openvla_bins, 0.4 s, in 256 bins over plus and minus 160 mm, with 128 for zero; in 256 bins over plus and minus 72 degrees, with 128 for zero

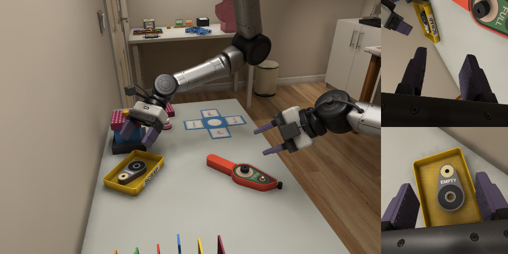R -154 31 790, -43 85 -32, -84 -24 48, 74. L 186 34 693, -75 38 53, 37 92 -13, 44. Base. Camera 519, -3 -87 -49

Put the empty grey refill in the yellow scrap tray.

136 101 129 128 128 128 255 128 128 128 128 128 128 120 128 128 128
